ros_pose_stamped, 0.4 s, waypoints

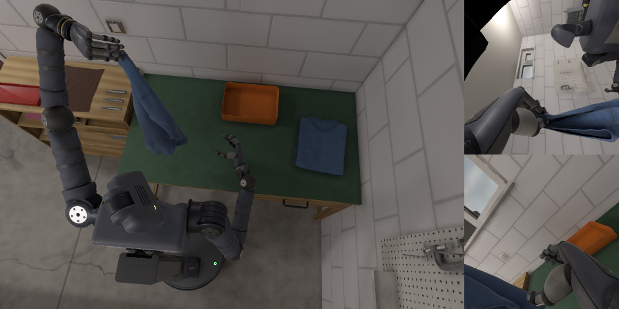R 437 -221 1170, 42 90 -9, 91 -42 0, 70, tips 15 4 124, 21 89 126, 4 89 125, -13 89 122, -28 91 108. L 485 73 1682, 15 -89 -43, 88 32 -36, 0, tips 16 -41 124, 22 -52 126, 4 -47 125, -13 -47 121, -27 -49 110. Base. Camera -73 -303 2361, 36 2 -93, 7 -100 0
right_pose: {position: {x: 0.4372, y: -0.2214, z: 1.1703}, orientation: {x: -0.621, y: -0.397, z: -0.569, w: 0.365}}
right_gripper: {position: 0.0702}
right_thumb: {thumb_x: 0.0151, thumb_y: 0.0041, thumb_z: 0.1245}
right_index: {index_x: 0.0207, index_y: 0.0894, index_z: 0.1257}
right_middle: {middle_x: 0.0039, middle_y: 0.0893, middle_z: 0.1254}
right_ring: {ring_x: -0.0127, ring_y: 0.0894, ring_z: 0.1220}
right_little: {little_x: -0.0277, little_y: 0.0911, little_z: 0.1084}
left_pose: {position: {x: 0.4851, y: 0.0726, z: 1.6819}, orientation: {x: 0.405, y: 0.743, z: -0.419, w: 0.329}}
left_gripper: {position: 0.0000}
left_thumb: {thumb_x: 0.0159, thumb_y: -0.0410, thumb_z: 0.1240}
left_index: {index_x: 0.0218, index_y: -0.0519, index_z: 0.1262}
left_middle: {middle_x: 0.0037, middle_y: -0.0468, middle_z: 0.1253}
left_ring: {ring_x: -0.0129, ring_y: -0.0471, ring_z: 0.1215}
left_little: {little_x: -0.0271, little_y: -0.0488, little_z: 0.1096}
base: {forward: 0.0000, left: 0.0000, turn_left: 0.000}

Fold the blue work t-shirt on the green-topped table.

right_pose: {position: {x: 0.4371, y: -0.2214, z: 1.1703}, orientation: {x: -0.621, y: -0.397, z: -0.569, w: 0.365}}
right_gripper: {position: 0.0701}
right_thumb: {thumb_x: 0.0149, thumb_y: 0.0036, thumb_z: 0.1244}
right_index: {index_x: 0.0207, index_y: 0.0894, index_z: 0.1258}
right_middle: {middle_x: 0.0039, middle_y: 0.0895, middle_z: 0.1256}
right_ring: {ring_x: -0.0125, ring_y: 0.0893, ring_z: 0.1220}
right_little: {little_x: -0.0278, little_y: 0.0904, little_z: 0.1086}
left_pose: {position: {x: 0.4857, y: 0.0682, z: 1.6815}, orientation: {x: 0.456, y: 0.684, z: -0.401, w: 0.404}}
left_thumb: {thumb_x: 0.0221, thumb_y: -0.0828, thumb_z: 0.0971}
left_index: {index_x: 0.0179, index_y: -0.0229, index_z: 0.1109}
left_middle: {middle_x: 0.0055, middle_y: -0.0343, middle_z: 0.1174}
left_ring: {ring_x: -0.0129, ring_y: -0.0470, ring_z: 0.1215}
base: {forward: -0.0001, left: 0.0000, turn_left: 0.000}
